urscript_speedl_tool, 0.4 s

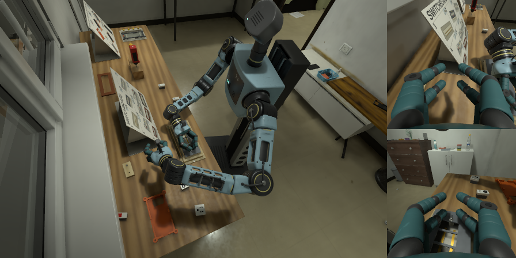R 65 834 475, 56 29 -78, -81 0 -58, 17, tips 19 -16 131, 19 16 131, -19 16 131, -19 -17 131. L -112 733 406, -46 53 72, 84 0 54, 22, tips 19 19 131, 19 -19 131, -19 -19 131, -19 19 131. Base. Camera 933, 7 81 58, 100 -9 0

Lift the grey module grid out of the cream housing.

speedl(in_tool([-0.025, -0.001, 0.005, 0.00, 0.00, 0.00]), a=5) # right
rq_move(216) # right
set_thumb([0.000, 0.000, 0.000]) # right
set_index([0.000, 0.000, 0.000]) # right
set_middle([0.000, 0.000, 0.000]) # right
set_ring([0.000, 0.000, 0.000]) # right
speedl(in_tool([0.000, 0.000, 0.000, 0.00, 0.00, 0.00]), a=5) # left
rq_move(205) # left
set_thumb([0.000, 0.000, 0.000]) # left
set_index([0.000, 0.000, 0.000]) # left
set_middle([0.000, 0.000, 0.000]) # left
set_ring([0.000, 0.000, 0.000]) # left
set_base([0.000, 0.000, 0.000])
